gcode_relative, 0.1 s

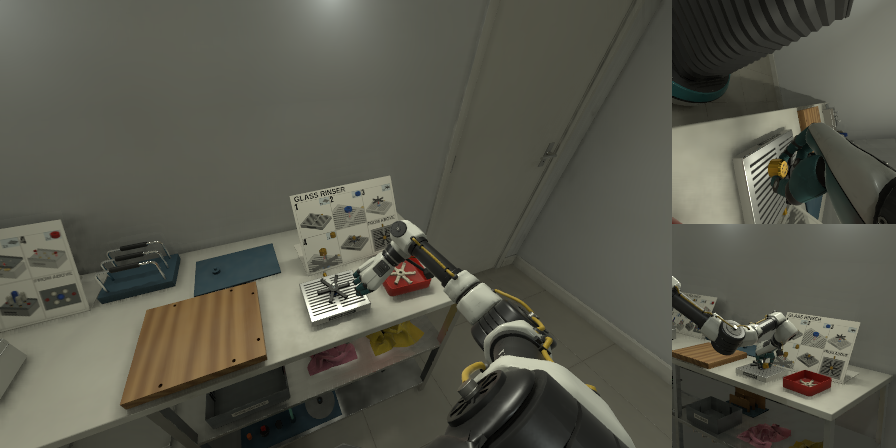R 432 -420 82, 48 14 -87, -27 96 0, 11, tips 15 28 124, 15 64 125, 6 43 71, -10 40 63, -21 39 57. Base. Head -36 36. Camera 62 -58 705, 66 -47 -59, -58 -81 0

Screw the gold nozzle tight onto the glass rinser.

G91 G1 X12.4 Y9.0 Z5.1 A0.0 B-0.1 C3.6 S0.0
M100 (little) -0.2 0.1 -1.1
